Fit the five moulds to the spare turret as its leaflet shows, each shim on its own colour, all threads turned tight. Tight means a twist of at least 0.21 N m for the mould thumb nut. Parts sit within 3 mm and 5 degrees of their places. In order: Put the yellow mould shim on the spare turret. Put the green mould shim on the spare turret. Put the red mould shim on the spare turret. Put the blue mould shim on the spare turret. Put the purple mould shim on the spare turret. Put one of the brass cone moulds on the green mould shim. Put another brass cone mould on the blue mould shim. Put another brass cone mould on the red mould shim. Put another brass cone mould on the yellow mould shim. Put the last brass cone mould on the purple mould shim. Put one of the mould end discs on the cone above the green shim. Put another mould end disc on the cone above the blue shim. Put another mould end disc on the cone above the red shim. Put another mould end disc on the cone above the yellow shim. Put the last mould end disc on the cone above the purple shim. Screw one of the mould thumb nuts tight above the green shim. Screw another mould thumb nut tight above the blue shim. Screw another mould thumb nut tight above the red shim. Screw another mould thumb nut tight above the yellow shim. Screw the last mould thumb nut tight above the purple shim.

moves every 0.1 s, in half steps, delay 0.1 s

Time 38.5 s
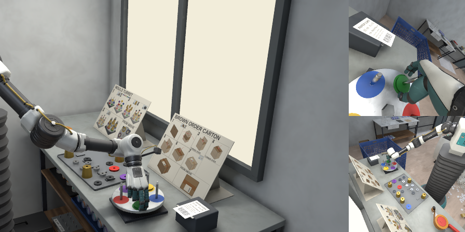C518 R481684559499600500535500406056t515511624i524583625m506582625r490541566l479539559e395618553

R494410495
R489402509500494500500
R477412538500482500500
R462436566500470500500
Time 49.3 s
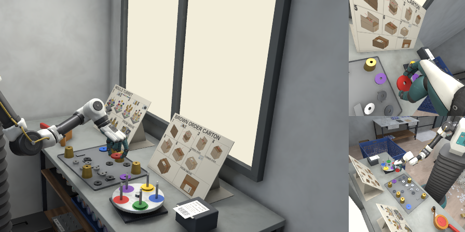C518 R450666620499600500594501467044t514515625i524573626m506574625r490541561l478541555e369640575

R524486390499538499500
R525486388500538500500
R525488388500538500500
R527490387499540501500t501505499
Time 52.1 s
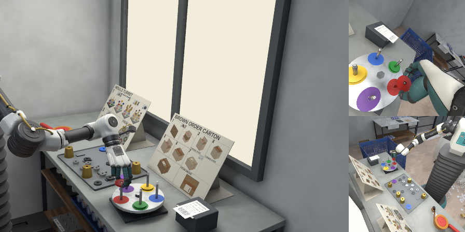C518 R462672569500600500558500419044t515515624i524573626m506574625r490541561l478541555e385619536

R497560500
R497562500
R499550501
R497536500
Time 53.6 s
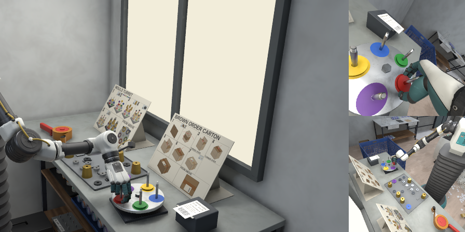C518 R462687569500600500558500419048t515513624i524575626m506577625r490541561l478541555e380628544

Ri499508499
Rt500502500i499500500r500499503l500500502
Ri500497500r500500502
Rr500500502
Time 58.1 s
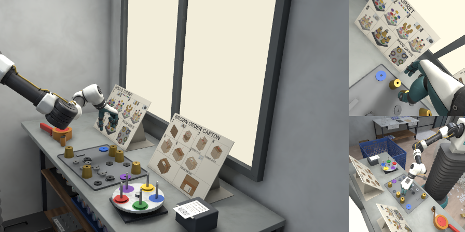C518 R426662694500600499563500578056t515511624i524583625m506582625r490540566l479539560e396615595

R467524567500458500500
R469538561501458499500
R476554548501458499500
R481566536501458499500
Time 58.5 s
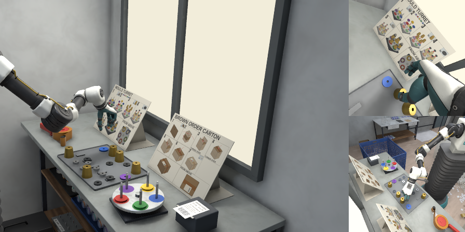C518 R420669706500600500540501592058t515511624i524583625m506583625r490540566l479539560e387624608

R488572522501458499500
R492576512501460499500
R496580504501470499500
R496576502500482500500
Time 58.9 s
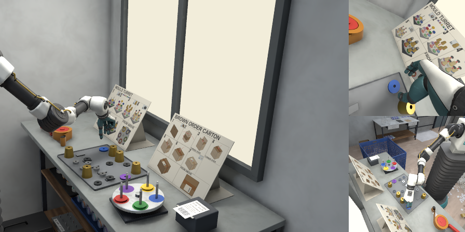C518 R418682710500600500516500599058t515511624i524583625m506583625r490540566l479539560e382626614

R497548497
R497518497
R500498497501500499500
hold
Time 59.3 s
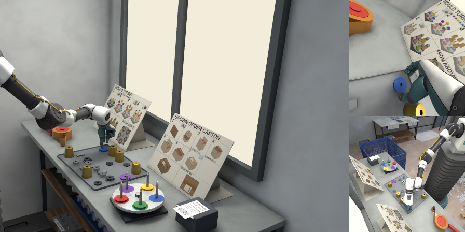C518 R418693711500600499508501600058t515511624i524583625m506583625r490540566l479539560e379627619

hold
R497506497
R498518496
R498524496
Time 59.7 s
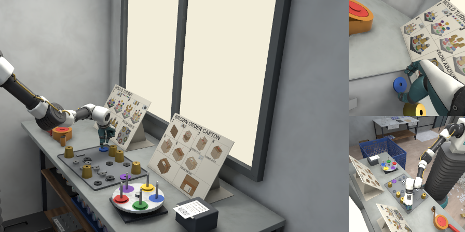C518 R418694711500600500508500600058t515511624i524583625m506583625r490540566l479539560e378627619

R499520499
R499516499
R497514497
R497508497
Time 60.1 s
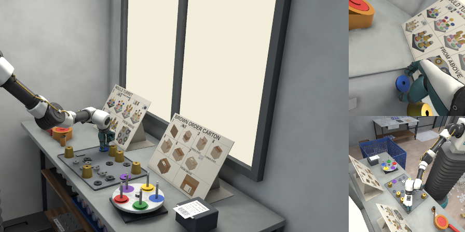C518 R419699710500600500508500600058t515511624i524583625m506583625r490540566l479539560e377627621

hold
hold
Rt500505500i500495500m500495500
hold
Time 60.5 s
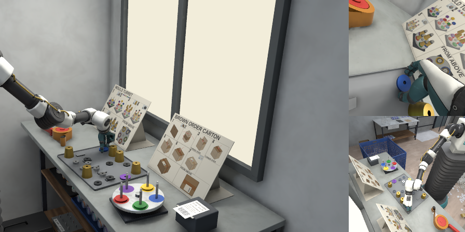C518 R419699710500600500508500600056t515511624i524582625m506582625r490540566l479539560e376627622

Ri500495500
Rt500505500i500495500m500495500
Ri500495500m500495500
Rt500505500i500495500m500495500
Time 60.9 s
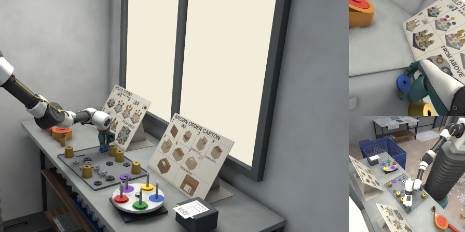C518 R419699710500600500508500600047t515514624i524576625m506575625r490540566l479539560e376627622

Rt500505500i500495500m500495500
Rt500501500i500496500m500499500
Ri500499500m500501500
Rt500505500i500499500m500498500r500500499l500500499
Rr500500497l500500498
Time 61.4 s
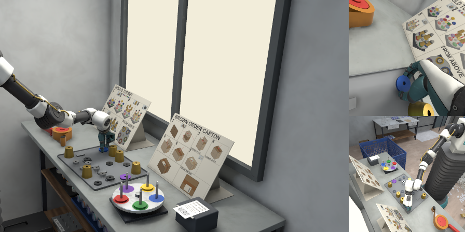C518 R419699710500600500508500600044t515514625i524573625m506574625r490540566l479539560e376627622

Rt501506500l500500497
R497498497t501506499i500498499m500497499r500500497
R497492497r500501498l500500498
R497484497
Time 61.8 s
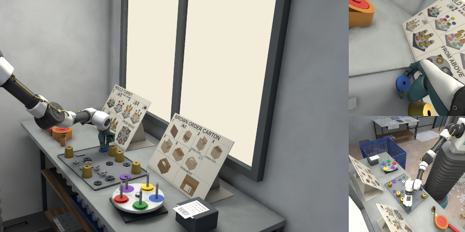C518 R419699710500600500508500600042t515515625i524573625m506573625r490540562l479540557e377627622

R499474499
R499466499
R497450497
R499430499
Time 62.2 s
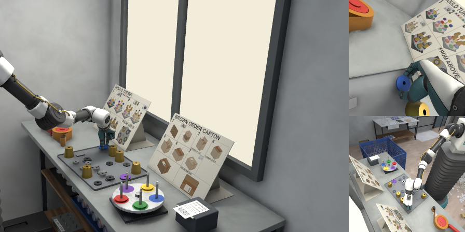C518 R419693710500600500508500600042t515515624i524573625m506573625r490541562l478540556e379627618

R503408494500502500500
R512392489500504500500
R533394476500506500500
R552402463500508500500
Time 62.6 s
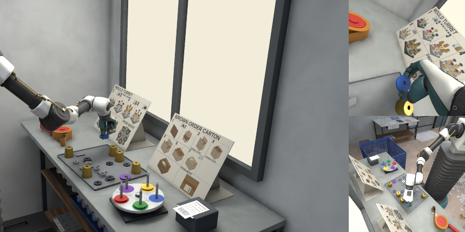C518 R420677709501600500510500600042t515515624i524573625m506573625r490541562l478540556e385625613

R572424449499508501500
R583446443499508501500
R588468442500506500500t499506499i499497500r500500499l501501499
R581480446500506500500
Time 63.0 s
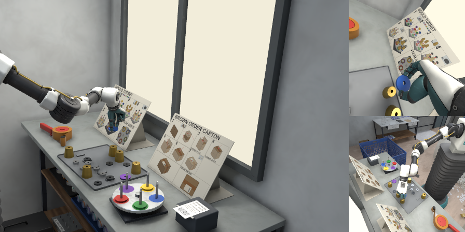C518 R437664698500600500516500599042t515516624i524573625m506573625r490541561l479540555e401608601

R552490463
hold
hold
hold
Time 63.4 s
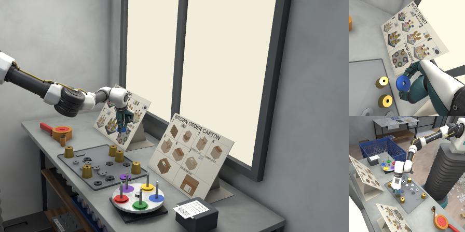C518 R444663693500600500517500599042t514516624i523573625m506573625r490541561l479541555e404603599

R497496500
hold
hold
B500499497
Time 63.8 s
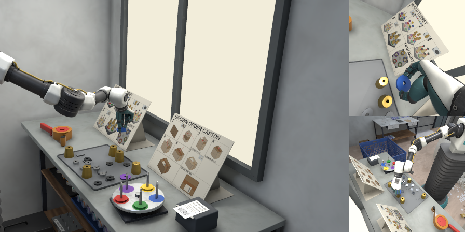C518 R444663694500600500517500599042t514516624i523573625m506573625r490541561l479541555e404603599

B499497488
B499493474
B498490460
Rt501505500 B498487449
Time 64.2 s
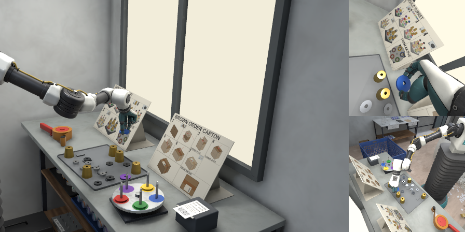C518 R453663682500600499524501597042t514516624i523573625m506573625r490541561l479541555e407603591

B497484439
B496482432
B495481425
B495480423
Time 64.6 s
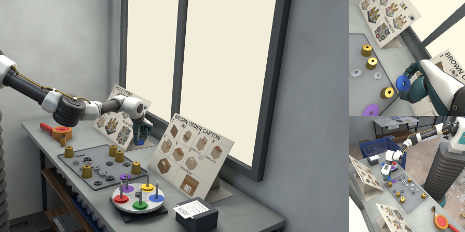C518 R473663651500600499540501592042t515515624i523573625m506573625r490541561l479541555e411603572

B496481424
B496482427
B496483432
B497484441
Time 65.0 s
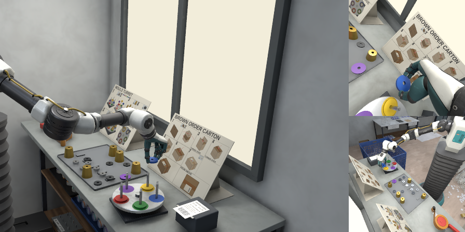C518 R491663600500600500561500579042t515515624i523573625m506573625r490541561l479541555e412603535

B498487450
B498490462
B499494475
B500497489
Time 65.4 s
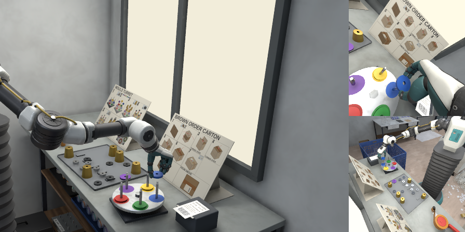C518 R496663576500600500569500572042t515515624i523572625m506573625r490541561l479541555e409603522

hold
hold
hold
hold
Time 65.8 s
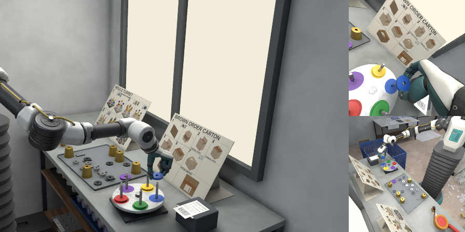C518 R496663574500600500570500571042t515515624i523572625m506573625r490541561l479541555e409603519

hold
hold
hold
hold
R499508507
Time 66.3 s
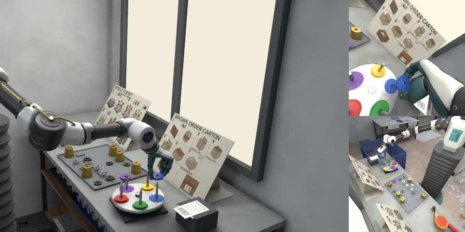C518 R496663574500600500570500571042t515515624i523572625m506573625r490541561l479541555e409603519

R501520514
R501522514
R499514507
R497512500
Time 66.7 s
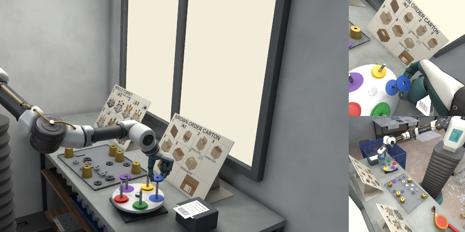C518 R496666576500600500570500571042t515515624i523572625m506573625r490541561l479541555e408607523

R496514499
R497520500
R497530500
R496546502
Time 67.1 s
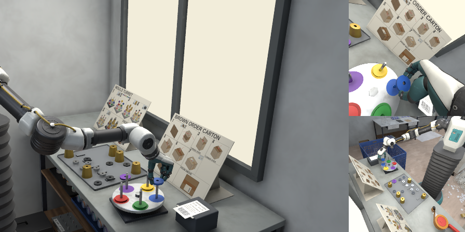C518 R497670576500600500570500571042t515515624i523572625m506573625r490541561l479541555e408610525

R496560502
R497560503
R496550502
R497534500
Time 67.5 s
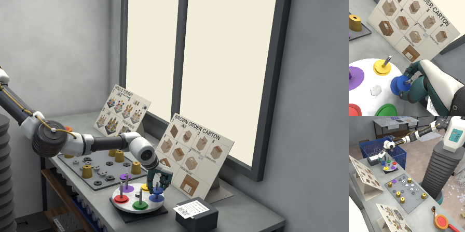C518 R497682576499600500570501571042t515515624i523572625m506572625r490541561l479541555e406616534

R496522502
R497510500
hold
hold
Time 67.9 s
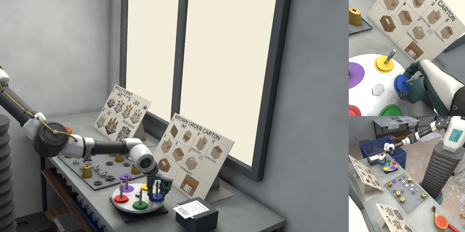C518 R497687576500600500570500571042t515515624i523572625m506572625r490541561l479541555e406618537

hold
hold
hold
R494494500
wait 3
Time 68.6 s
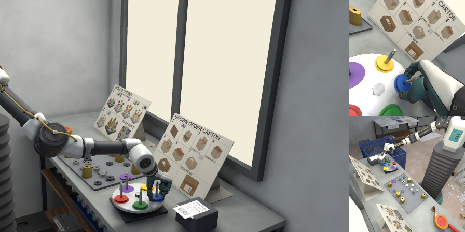C518 R496687576500600500570500571042t515515624i523572625m506572625r490541561l479541555e406618536

Rt500503500i500499500m500499500
R497494500t499500500i500500501m500499500
Rt500498500i500502500m500502500
Rt500496500i500504500m500504500
Rt501493500i500509500m500511500r500500501l500500501
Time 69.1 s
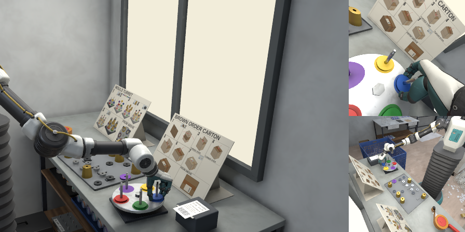C518 R496687576500600500570500571047t514513624i523575626m506575625r490541561l479541555e406617536

Rt501496500i500508500m500509500r500500502l500499502
Rt501499500i500506500r500499503l500498503
Rr500499503l500499503
Rt500501500
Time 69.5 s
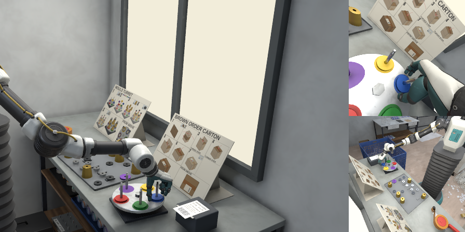C518 R497687576500600500570500571059t515510624i524583626m506583625r491540564l479539558e406617536

R496494502r500500502l500500502
R496482502
R497458500
R499428499
R497402497
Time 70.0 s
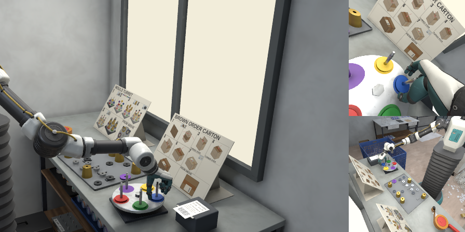C518 R496684576500600500570500571059t515510624i524583626m506583625r491540566l479539560e406617534

R485398516500502500500
R466412544500506500500
R446438575500510500500
R435466590500510500500
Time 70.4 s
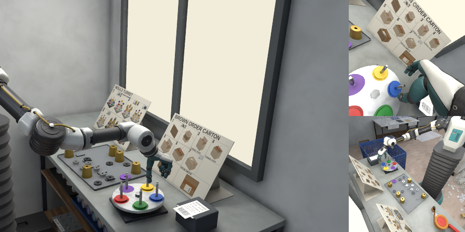C518 R493665581500600499572500569059t515510624i523583626m506583625r491540566l479539560e407609523

R432486600501510501500
R430498601501510501500
R432504603500512500500
R432508600500510500500
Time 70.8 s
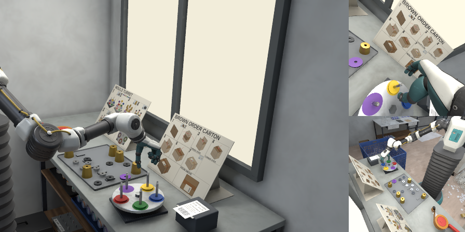C518 R482662598500600500576500565059t515510624i523583626m506584625r491540566l479539560e403618529

R432514600500510500500
R432520597500510500500
R434532594500510500500
R438544590500510500500
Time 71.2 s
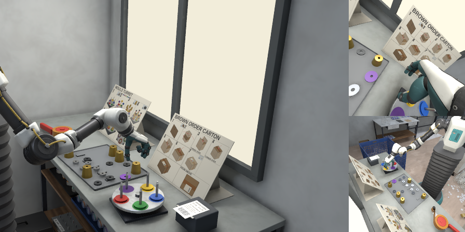C518 R469665618500600500581500559059t515510624i524583626m506584625r491540566l479539560e392633548

R445562579500510500500
R455582565500510500500
R470592540499508499500
R484594518500506500500
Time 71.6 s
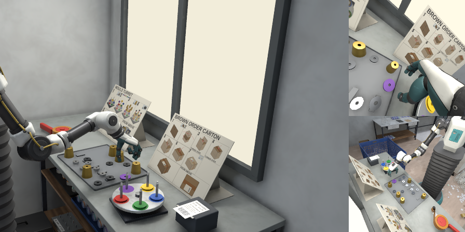C518 R458680635499600500585501553059t515510624i524583626m506584625r491540566l479539560e378641569

R493572505
R499538499501502499500
hold
hold
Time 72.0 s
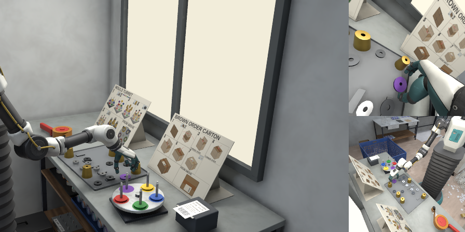C518 R457692636500600500586500551059t515510624i524583626m506584625r491540566l479539560e376641571

hold
R497504500
R499514499
R499518499
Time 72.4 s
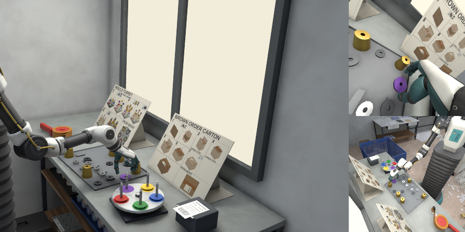C518 R457693636500600500586500551059t515510624i524583626m506584625r491540566l479539560e376641571

R499514499
R497512500
R497508500
R499506499
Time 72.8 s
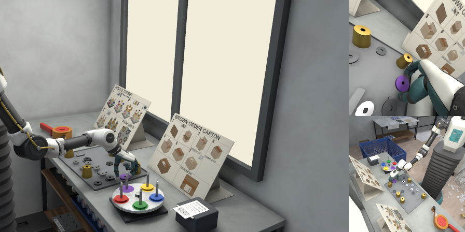C518 R457697636500600500586500551059t515510624i524583626m506584625r491540566l479539560e375641571

R499506499
R500508500
R497508500
R497504500
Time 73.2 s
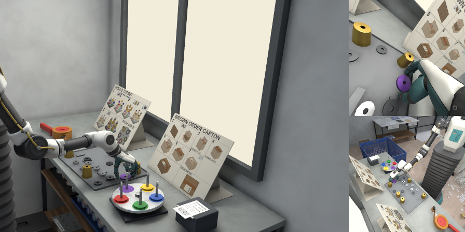C518 R457699636500600500586500551059t515510624i524583626m506584625r491540566l479539560e375641572

hold
hold
Rt500505500i500495500m500495500
hold
Rm500495500
